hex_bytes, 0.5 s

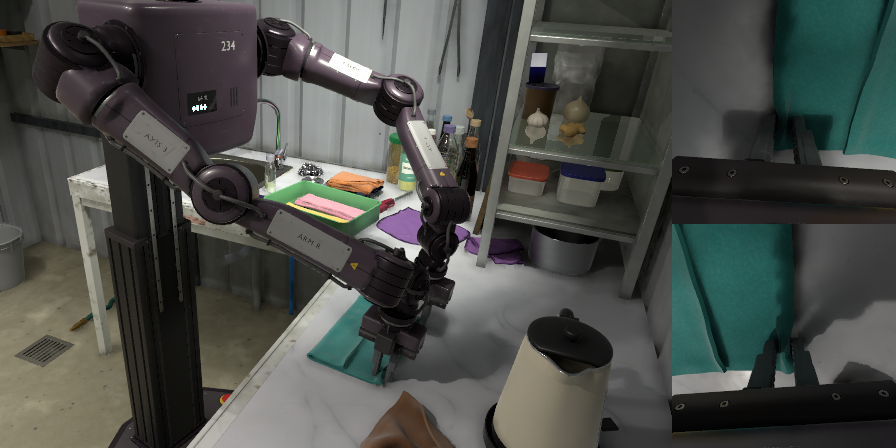R 121 662 780, -10 99 5, 88 11 -46, 17. L 206 662 945, -9 99 5, -88 -11 46, 17. Camera 676, 2 42 91, 100 -5 0

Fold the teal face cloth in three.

8017F68017F680D802E768097FF8017F2806803E4E
